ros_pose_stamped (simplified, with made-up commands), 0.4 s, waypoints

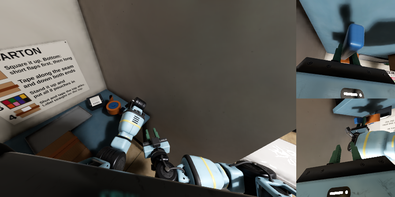R 370 40 173, 91 35 -23, -37 93 -1, 30. L 564 252 73, 29 58 -76, -89 45 1, 22. Base. Head 9 41. Camera 95 13 649, 74 11 -66, 15 -99 0
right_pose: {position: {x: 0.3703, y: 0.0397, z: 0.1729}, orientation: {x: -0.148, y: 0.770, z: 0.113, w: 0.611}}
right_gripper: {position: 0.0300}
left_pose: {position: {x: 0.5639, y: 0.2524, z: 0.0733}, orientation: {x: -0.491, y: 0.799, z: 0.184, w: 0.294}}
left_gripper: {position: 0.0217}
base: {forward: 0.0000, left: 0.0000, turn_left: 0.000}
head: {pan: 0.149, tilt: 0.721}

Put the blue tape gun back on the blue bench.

right_pose: {position: {x: 0.3701, y: 0.0395, z: 0.1731}, orientation: {x: -0.148, y: 0.770, z: 0.113, w: 0.611}}
left_pose: {position: {x: 0.5627, y: 0.2523, z: 0.0640}, orientation: {x: -0.490, y: 0.797, z: 0.185, w: 0.300}}
left_gripper: {position: 0.0000}
head: {pan: 0.152, tilt: 0.723}
